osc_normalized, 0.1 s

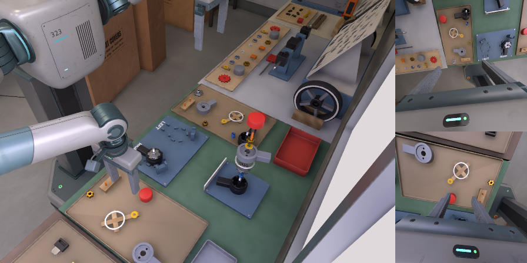R 532 -233 899, 0 1 -100, -100 -5 0, 66. L 498 256 1134, 0 0 -100, 0 -100 0, 128. Base. Camera 940 -518 1642, -35 58 -74, 83 55 4

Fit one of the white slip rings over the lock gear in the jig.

[0.016, -0.093, -0.040, -0.002, -0.003, 0.038, -0.30, 0.000, 0.000, 0.000, 0.000, 0.000, 0.000, -1.00, 0.000, 0.000, 0.000]
